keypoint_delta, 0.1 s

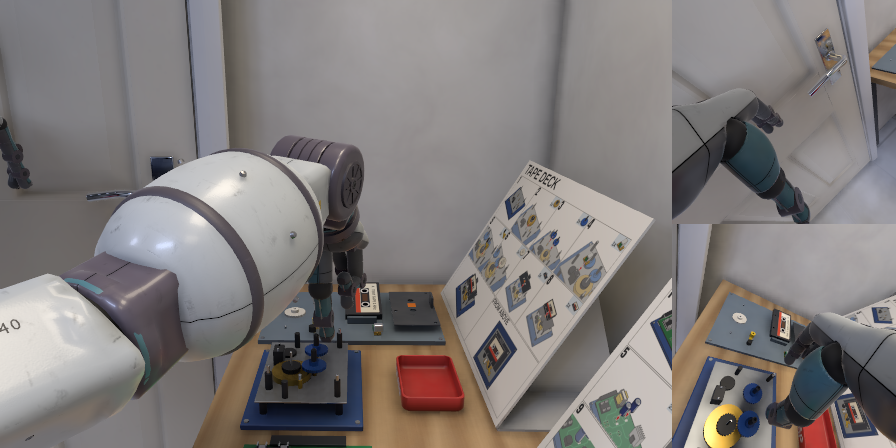R 0 315 695, 2 100 7, 32 -7 94, 44, tips 22 14 153, 22 102 154, 9 54 92. L -550 161 826, 0 100 0, -31 0 -95, 119, tips 21 13 152, 30 -130 154, 6 -130 154. Camera 1215, 0 26 96, 100 1 0

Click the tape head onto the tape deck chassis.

R513500521506500514493502488t500510500i500489500m500500500 L500500500500500500500500500
